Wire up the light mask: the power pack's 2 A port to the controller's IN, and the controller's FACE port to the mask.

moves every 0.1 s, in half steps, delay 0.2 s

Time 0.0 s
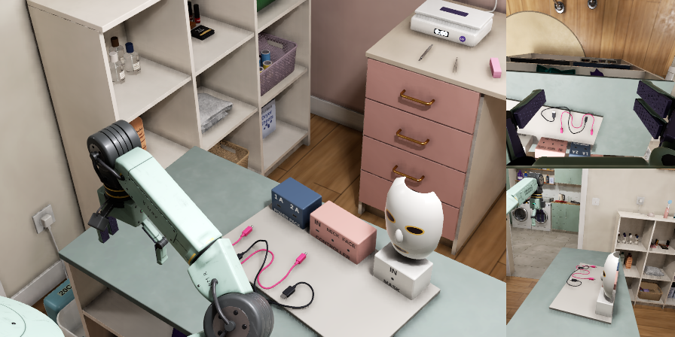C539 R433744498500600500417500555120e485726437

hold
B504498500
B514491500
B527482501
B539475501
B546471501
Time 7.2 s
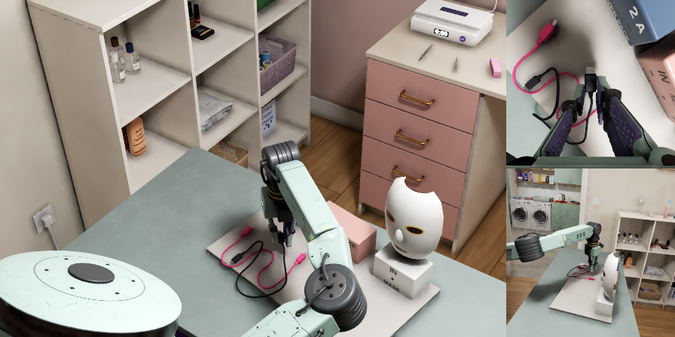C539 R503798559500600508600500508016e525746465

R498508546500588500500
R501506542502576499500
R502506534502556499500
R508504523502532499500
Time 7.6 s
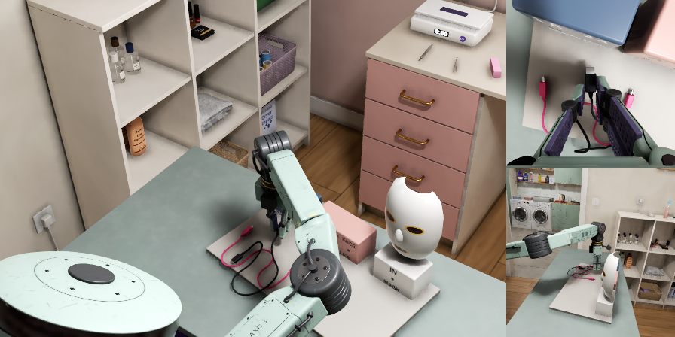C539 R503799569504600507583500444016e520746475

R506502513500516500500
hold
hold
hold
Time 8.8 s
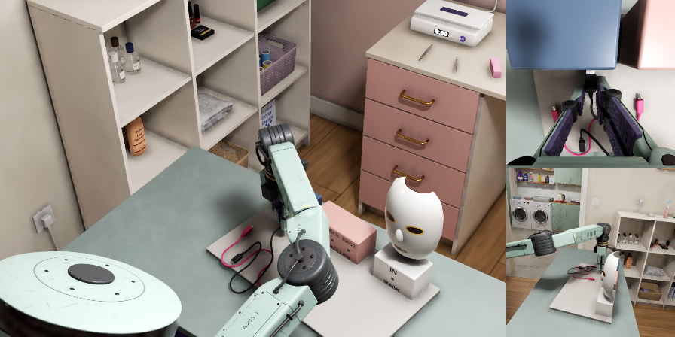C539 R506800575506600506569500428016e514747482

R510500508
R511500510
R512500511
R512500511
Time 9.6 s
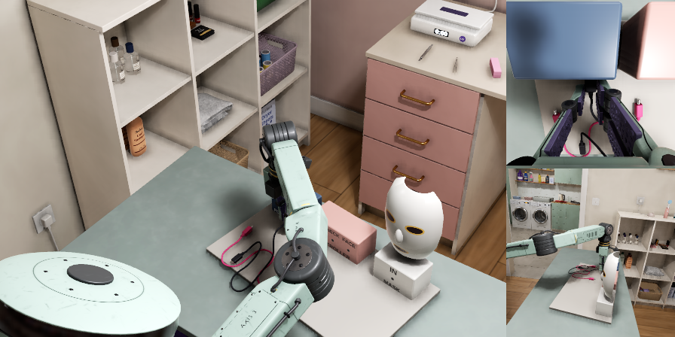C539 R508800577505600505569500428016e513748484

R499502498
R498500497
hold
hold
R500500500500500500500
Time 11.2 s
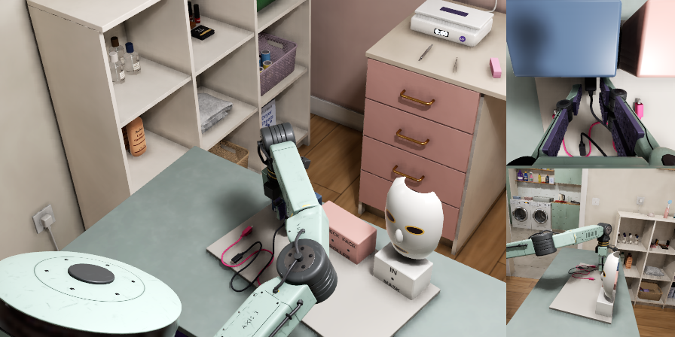C539 R507799576507600507569500428026e514748483

R433478457489496498500
R416480449486496497500
R408486444485496498500
R413490448486494497500
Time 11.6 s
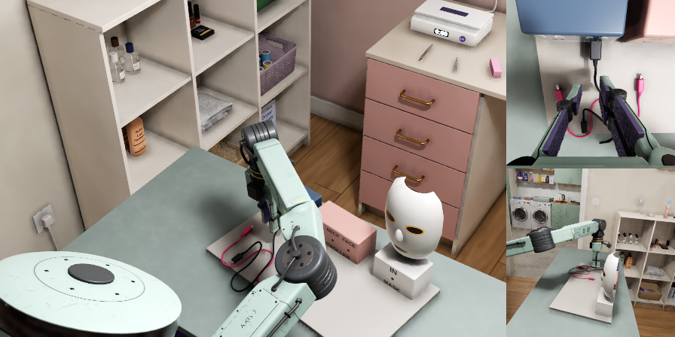C539 R496795569508600501571495429026e513744481

R431494458487496499500
R454496472490498499500
R470498483
hold
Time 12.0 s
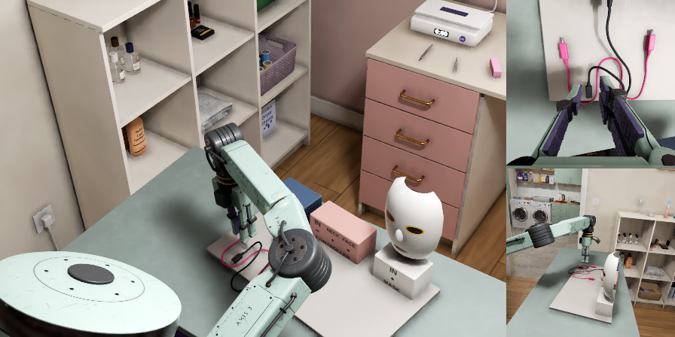C539 R480793559510599492572487432026e511739481

R496500498
hold
hold
R503512498504500507496
R507528493510500512500e542534476
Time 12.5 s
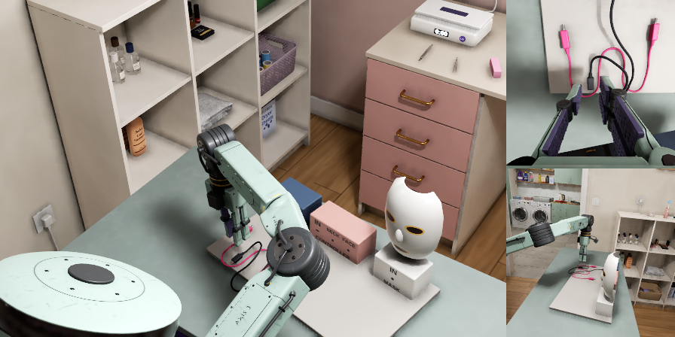C539 R477793557510599491573486433026e510738481

R509546492514500515500e555556470
R508558495512500511500e544554477
R505550497507500507500
R502532499
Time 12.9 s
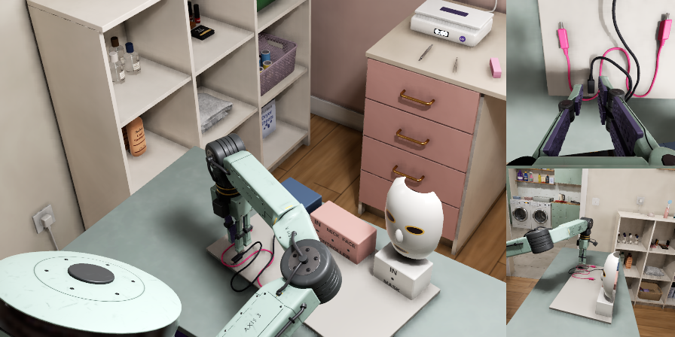C539 R478799556503600497573496432022e517745477

R499516498
hold
hold
R500500500500500500478
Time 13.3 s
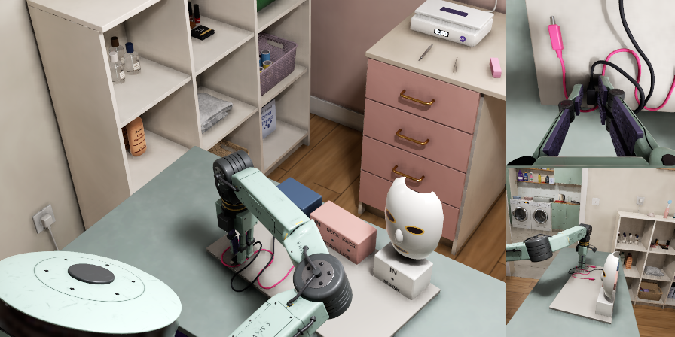C539 R479807556500600500573500432022e521750475

hold
hold
hold
hold
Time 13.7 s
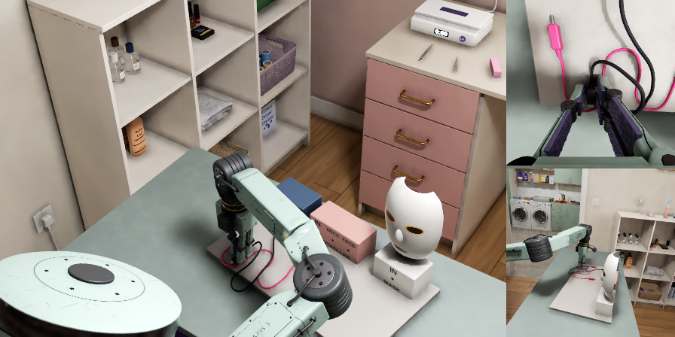C539 R479807556500600500573500432014e521750475

hold
hold
hold
R503490501500494500500
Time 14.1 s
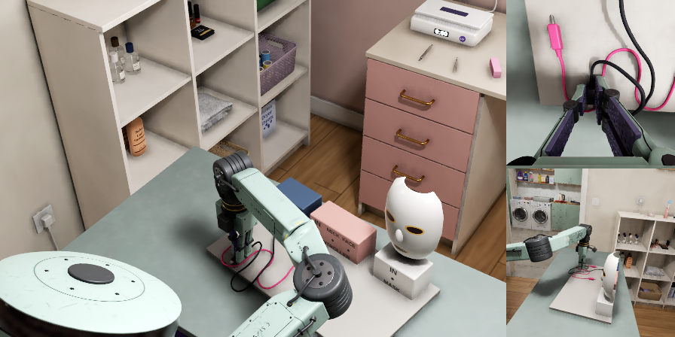C539 R479807556500600500573500432012e521750475

R508478502500482500500
R517472501500458500500
R526474500499436498500
R533478500500422500500
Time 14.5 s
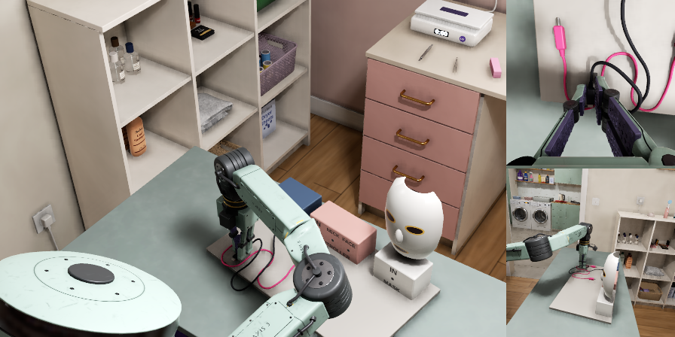C539 R480803556500600501580500440012e521749475

R536484501500414500500
R536488501500410500500
R537490503499408498500
R536494501499408498500
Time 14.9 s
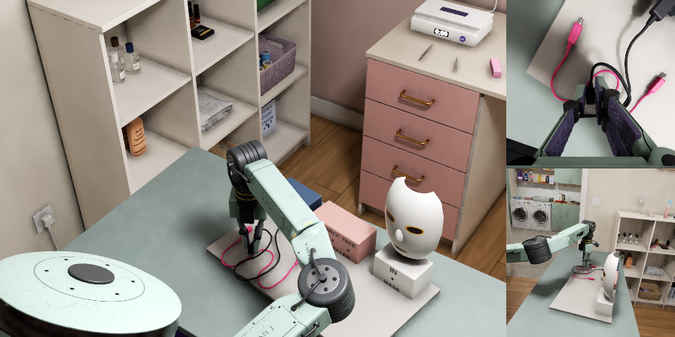C539 R487799556500600500600500495012e522751474

R537496503502406499500
R536498501500406500500
R536498501500408500500
R536498501500410500500
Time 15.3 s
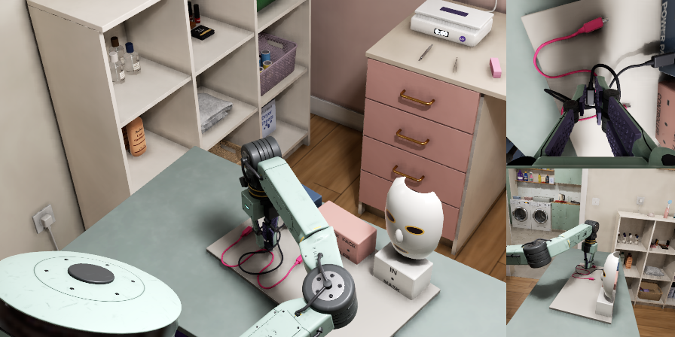C539 R495798557500600500580500560012e524754473

R536500501500410500500e504494491
R537502503502408499500e504492491
R538502504502408499500e504502495
R538504504500410500500
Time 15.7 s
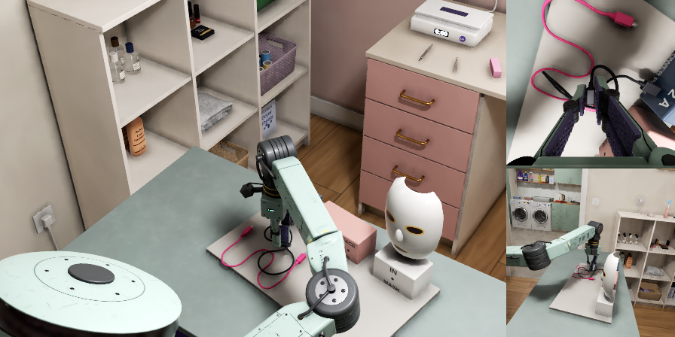C539 R503798557499600499525501597012e525755472

R540506503499408498500
R539506506501416497500
R536506508502426499500
R530506510500446500500
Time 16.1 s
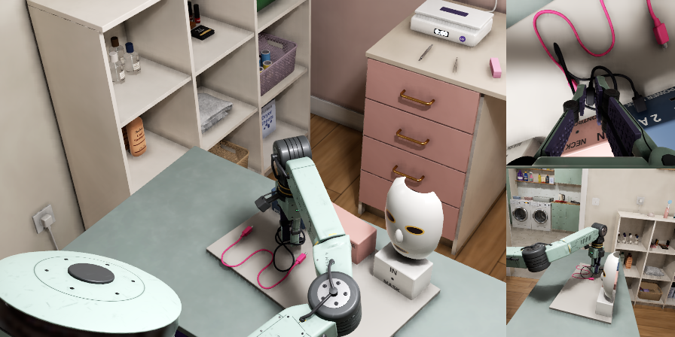C539 R511799558500600499460500592012e526757471

R523506509499468498500
R511502507499486498500
hold
hold
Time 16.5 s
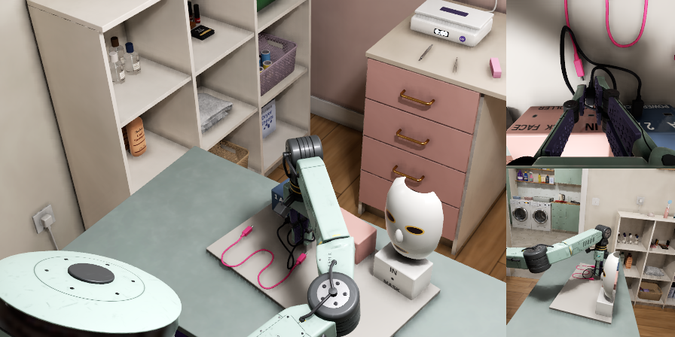C539 R517800560500600499431501573012e526759472

R500500500
hold
R502502503503500498500
R506502506507500496500
R507502507
R508500509
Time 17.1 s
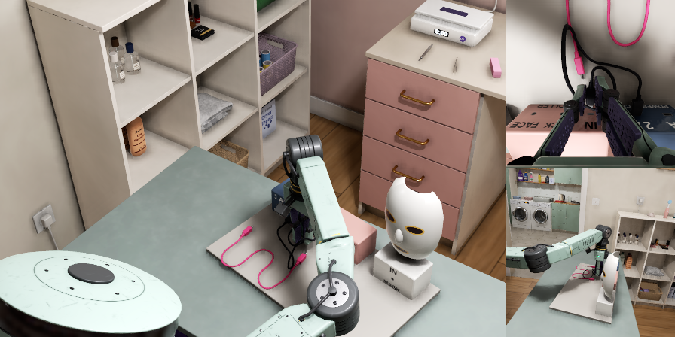C539 R517800560501600500431501572012e525759472

R509500511
R510500508
R510500508501500497500
R510500508
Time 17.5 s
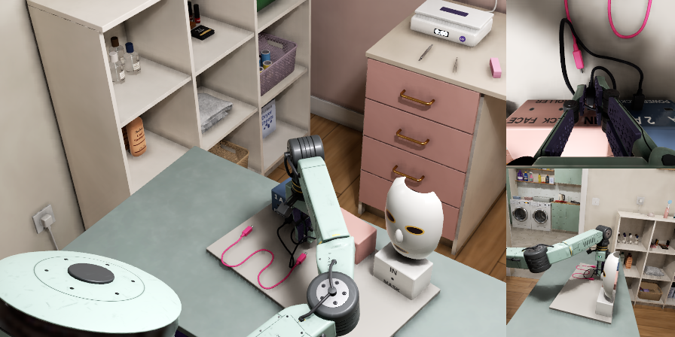C539 R519800562502600502431500572012e525759473

R511500510
R512500511
hold
R510502508
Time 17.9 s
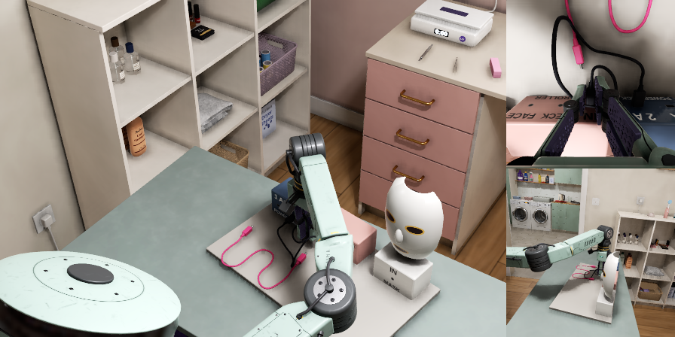C539 R520800563502600501431501572012e524758474

hold
hold
R501502497
R490502488503504498500
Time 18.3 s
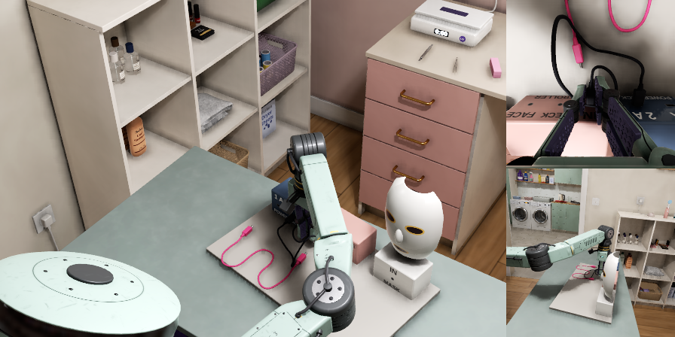C539 R520800563502600501431501572012e524758475

R473500472499516503500
R458496460495530508500
R456494464495554510500e507474477
R462492470494574513500e503468479
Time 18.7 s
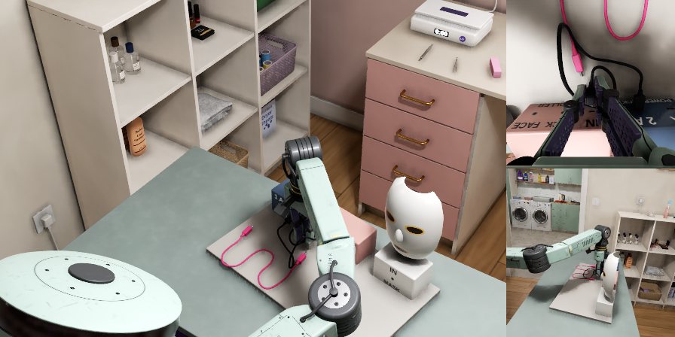C539 R517800560502600502437500577012e526758472

R465488475494586513500
R470484479497586514500
R472476482499584510500
R475466483500582507500
